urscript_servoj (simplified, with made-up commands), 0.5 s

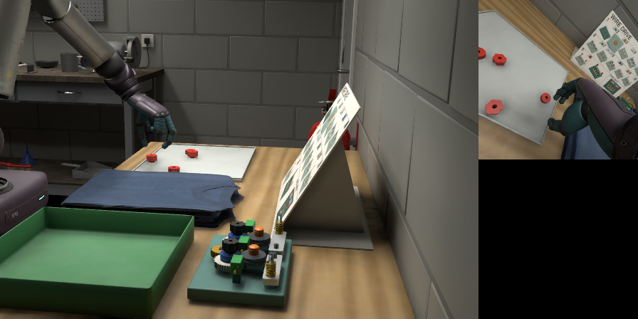R joints -39 20 30 107 -57 55 101, 345 372 90, 0 0 -100, 100 0 0, 40, tips 15 19 124, 24 74 126, 6 74 125, -10 40 66, -21 39 59. Torso joints 565. Base. Camera 733 -1094 412, -11 97 -24, 99 11 2
servoj([-0.6762, 0.3411, 0.5303, 1.8676, -0.9968, 0.9514, 1.7561])
rq_move(150)
set_thumb([0.015, 0.019, 0.124])
set_index([0.024, 0.074, 0.126])
set_middle([0.006, 0.074, 0.125])
set_ring([-0.010, 0.040, 0.066])
set_little([-0.021, 0.039, 0.059])
set_torso([0.565])
set_base([0.000, 0.000, 0.0000])

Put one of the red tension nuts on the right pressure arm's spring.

servoj([-0.9114, 0.5983, 0.5215, 1.6031, -1.0698, 1.1162, 1.8787])
set_thumb([0.015, 0.020, 0.124])
set_ring([-0.010, 0.041, 0.065])
